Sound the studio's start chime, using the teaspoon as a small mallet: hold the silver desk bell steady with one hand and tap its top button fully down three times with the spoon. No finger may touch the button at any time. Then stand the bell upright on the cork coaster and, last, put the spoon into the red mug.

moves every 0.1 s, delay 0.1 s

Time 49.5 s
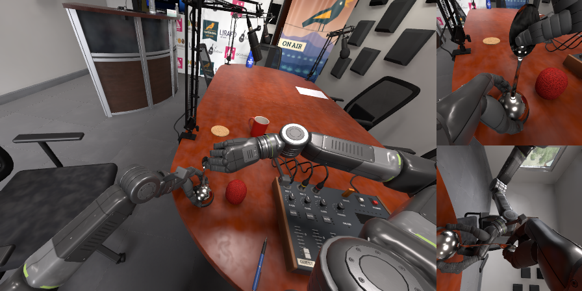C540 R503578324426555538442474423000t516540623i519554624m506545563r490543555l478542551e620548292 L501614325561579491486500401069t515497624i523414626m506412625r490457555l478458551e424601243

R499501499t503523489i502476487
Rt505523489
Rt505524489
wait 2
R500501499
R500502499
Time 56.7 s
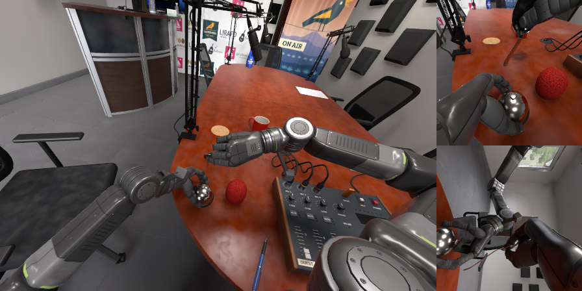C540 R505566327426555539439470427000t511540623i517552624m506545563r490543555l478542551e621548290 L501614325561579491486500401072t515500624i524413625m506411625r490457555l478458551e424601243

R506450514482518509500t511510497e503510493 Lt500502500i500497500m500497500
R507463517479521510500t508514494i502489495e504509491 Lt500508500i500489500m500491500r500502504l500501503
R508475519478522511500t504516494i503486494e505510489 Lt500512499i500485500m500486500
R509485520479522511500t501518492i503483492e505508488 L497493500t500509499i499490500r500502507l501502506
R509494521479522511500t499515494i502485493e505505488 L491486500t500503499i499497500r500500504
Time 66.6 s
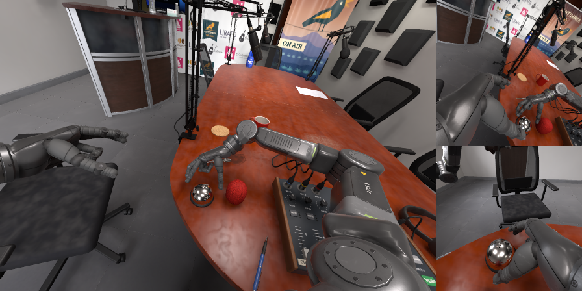C540 R502610328489579439402500518096t515491624i523603625m506603626r490540566l479539560e599567317 L453563311587544524528496404096t515511623i524396625m506396625r490460566l479461560e397594220

R498511491
R499508493
hold
hold
hold
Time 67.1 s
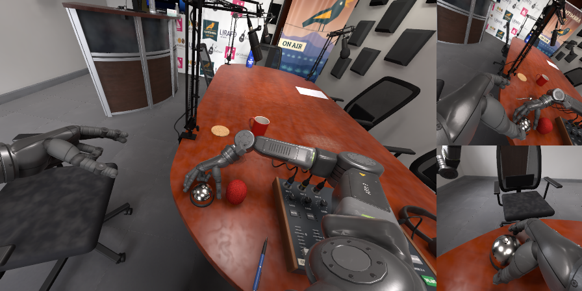C540 R502615324489579439402500518096t515491624i523603625m506603626r490540566l479539560e600568317 L453563311587544524528496404096t515511623i524396625m506396625r490460566l479461560e397594220

Rt500506501i500498500m500498500
R499499498t500508501i500495500m500496500
Ri500495500
Rt500505500i500495500m500496500
Rt500504500i500495500m500496500
Rt500504500i500495500m500496500
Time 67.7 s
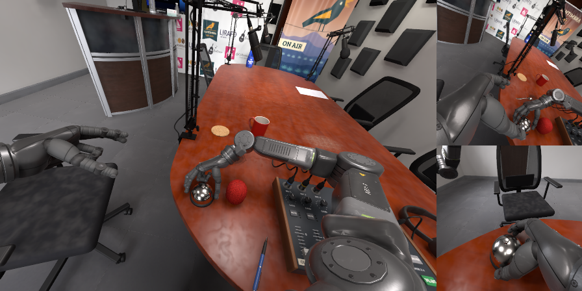C540 R502615324489579439402500518083t515499625i523596625m506598626r490540566l479539560e600568317 L453563311587544524528496404096t515511623i524396625m506396625r490460566l479461560e397594220

Rt500504500i500495500m500496500
Rt500504500i500495500m500496500
Rt500499500i500495500m500496500
Ri500495500m500496500
Rt500502500i500499500m500500499
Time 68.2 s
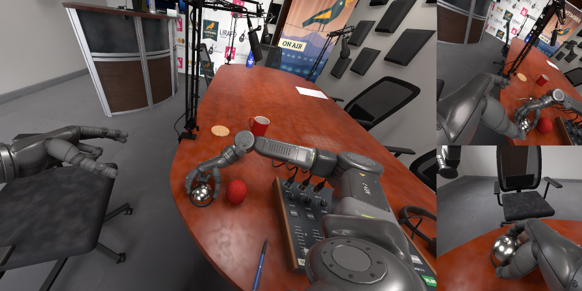C540 R502615324489579439402500518074t515502624i523589625m506593626r490540566l479539560e600568317 L453563311587544524528496404096t515511623i524396625m506396625r490460566l479461560e397594220

Rt501511500i500499500m500499499r500500498l500500499
Rt501517500i500497500m500496499r500500497l501500497
Rt501516500i500494500m500494500r500500497
Rt501515500i500490500m500491500r500500497l501501497
Rr500500497l501500498
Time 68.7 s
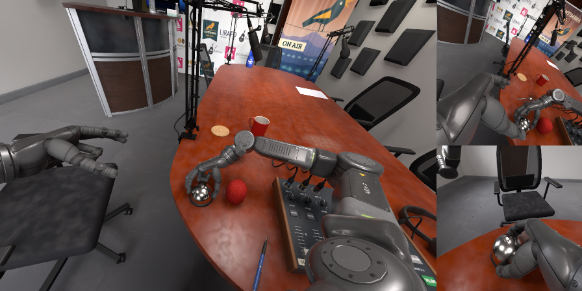C540 R502615324489579439402500518070t515505625i524589625m506592625r490540563l479539557e600568317 L453563311587544524528496404096t515511623i524396625m506396625r490460566l479461560e397594220

Rr500500497l500500498
Rm500493500r500500497l500500498
hold
Rt501516499r500501497l500501498
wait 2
R501487503i499491500r500501498l500501498
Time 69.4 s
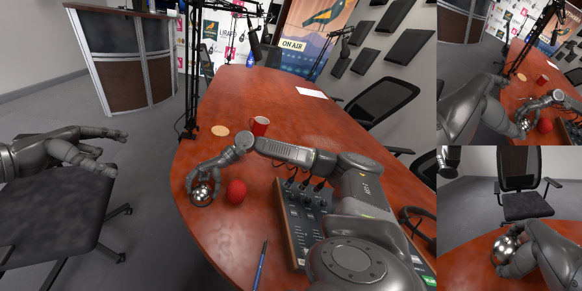C540 R502615324489579439402500518070t515505624i524588625m507591625r490541558l479541553e600568317 L453563311587544524528496404096t515511623i524396625m506396625r490460566l479461560e397594220

R502475508500501500500
R505467524500508500500
R508469539500516500500m499494500r499502499
R511475551500520500500
R511482555500520500500
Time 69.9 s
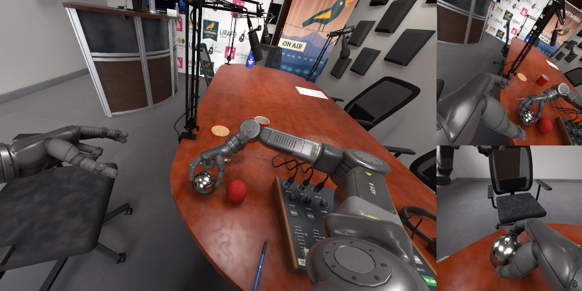C540 R504603338479579442406500534070t515505624i524589625m506591625r490543556l478542551e602564316 L453563311587544524528496404096t515511623i524396625m506396625r490460566l479461560e397594220

R512487557500520500500
R512490558500519500500e494498505
R512492557501519500500
R511494557501519499500
R511496557501518499500
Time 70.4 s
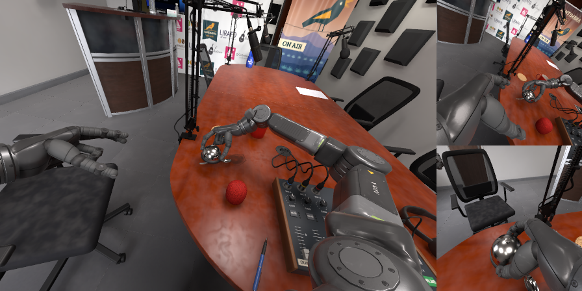C540 R509599364463578450420500560070t515505624i524589625m506591625r490543556l478542551e599564318 L453563311587544524528496404096t515511623i524396625m506396625r490460566l479461560e397594220

R511496558500518500500
R511498558500519500500
R511500557501519500500
R511501556501520500500
R511502557501521500500
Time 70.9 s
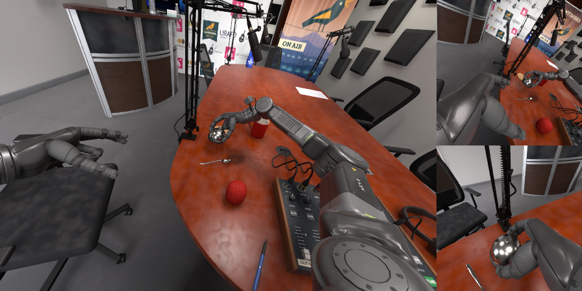C540 R514599394450578463442501581070t515505624i524589625m506591625r490543556l478542551e589568324 L453563311587544524528496404096t515511623i524396625m506396625r490460566l479461560e397594220

R511505556501523499500
R510507552501523499500
R508510543501523499500
R506512531501521500500
R503514518501515500500e495502502
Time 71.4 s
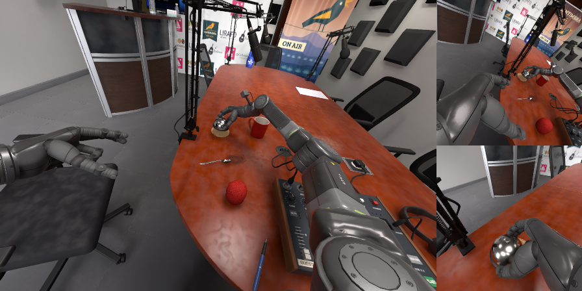C540 R518603419440579484475501597070t515505624i524589625m506591625r490543556l478542551e578569329 L453563311587544524528496404096t515511623i524396625m506396625r490460566l479461560e397594220

R502513508501508500500
R500508502501503499500
hold
hold
hold
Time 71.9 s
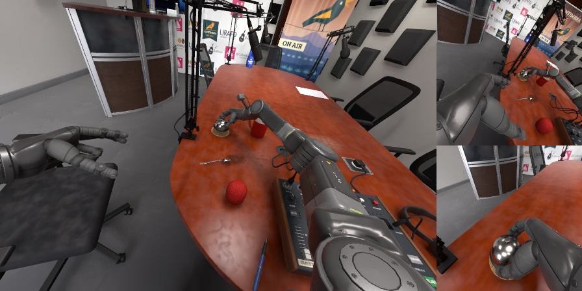C540 R519607423439579491486500599070t515505624i524589625m506591625r490543556l478542551e578569329 L453563310587544524528496404096t515511623i524396625m506396625r490460566l479461560e397594220

hold
R501503499
R501508500
R501511500
R500510500
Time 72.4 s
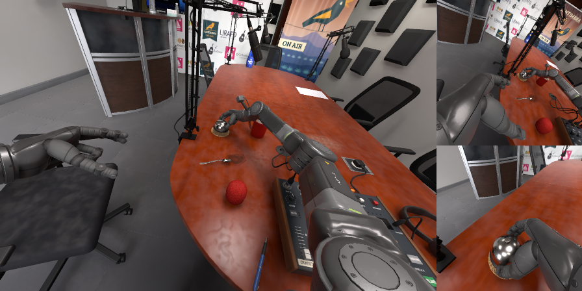C540 R519611424439579491486500599070t515505624i524589625m506591625r490543556l478542551e577571329 L453563311587544524528496404096t515511623i524396625m506396625r490460566l479461560e397594220

R501508499
R500505499
R500502498
Rt500512500i500493500m500495499
R500500498t500504500i500498500m500498500
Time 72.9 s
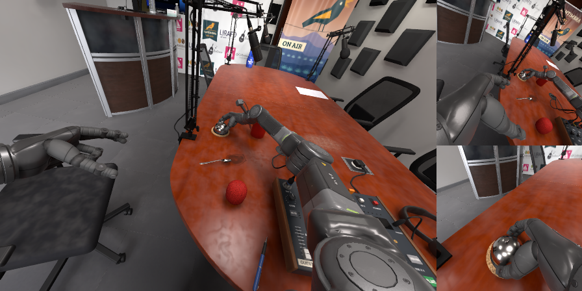C540 R519613424439579492486500599070t515505624i524589625m506591625r490543556l478542551e576572329 L453563311587544524528496404096t515511623i524396625m506396625r490460566l479461560e397594220

Rt500499500i500501500m500501500
Rt500499500i500501500
Rt500498500i500502500m499502500
Rt500498500i500502500m499503500
Rt500494500i500506500m499506500r500499501l500499501
Rt500489500i500511500m500512500r500499502
Rt500488499i499508500m500514500r500498506l501498505
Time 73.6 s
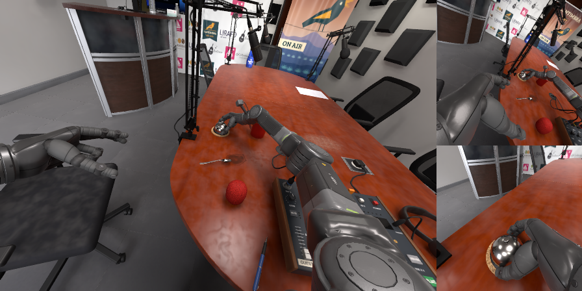C540 R519614424440579491486500599081t515499624i524594625m506597625r490542556l478541551e576572329 L453563311587544524528496404096t515511623i524396625m506396625r490460566l479461560e397594220

Rt500493499m501507500r500499504l501499504
Ri500503499m501500500r500499507l501498504
Rm500497500l500500504
Rr500499504
Ri500501500r500500502l501500502
